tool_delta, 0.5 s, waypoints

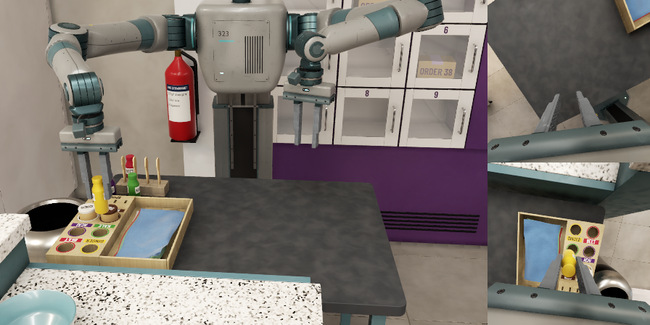R -352 578 1102, 1 100 1, -100 1 10, 32. L 168 532 1311, -1 100 -1, -90 0 44, 38. Base. Camera 731, 0 41 91, 100 1 0

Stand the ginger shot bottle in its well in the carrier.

R570513545499501499498 L499500500500499499500 B499500500
